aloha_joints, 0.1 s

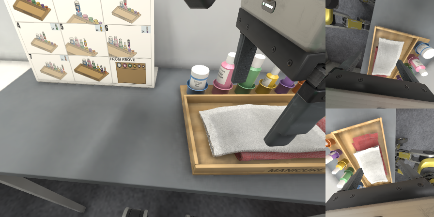R joints 122 77 -83 120 -56 113 -43, 289 -300 170, -1 13 -99, -99 -11 0, 99. L joints 123 2 -81 98 -58 87 16, 268 -99 172, 1 -13 -99, 99 11 0, 100. Torso joints 229. Base. Head 6 47. Camera 120 8 302, 68 7 -73, 10 -100 0
[2.145, 0.038, -1.415, 1.719, -1.014, 1.512, 0.286, 0.91, 2.134, 1.343, -1.442, 2.095, -0.978, 1.978, -0.747, 0.90, 0.229, 0.000, 0.000, 0.000, 0.100, 0.820]

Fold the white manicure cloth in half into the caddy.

[2.141, 0.024, -1.343, 1.659, -1.013, 1.598, 0.285, 0.95, 2.286, 1.297, -1.544, 2.028, -0.928, 2.009, -0.750, 0.97, 0.228, 0.000, 0.000, 0.000, 0.098, 0.819]
